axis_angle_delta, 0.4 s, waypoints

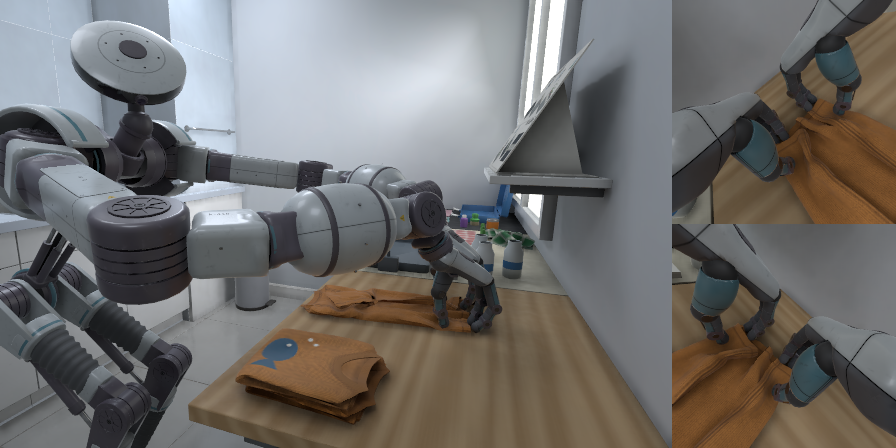R 959 -131 22, -3 8 -100, 98 20 -1, 41, tips 21 27 153, 30 88 155, 6 89 154. L 964 -16 22, -4 -6 -100, -89 45 2, 33, tips 22 -32 152, 29 -85 154, 6 -86 154. Base. Camera 816 -886 358, -15 97 -19, 99 15 1

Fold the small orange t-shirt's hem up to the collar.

right position: -0.2 -0.1 -0.3; gripper: 2.9; thumb: 0.0 0.6 0.0; index: 0.0 -0.8 0.0; middle: 0.0 -0.6 0.0
left position: 0.0 0.2 -0.2; gripper: 0.0; thumb: 0.3 -3.2 -0.9; index: 0.0 2.3 -0.6; middle: 0.0 1.5 -0.3
base: 0.0 0.0 0.0
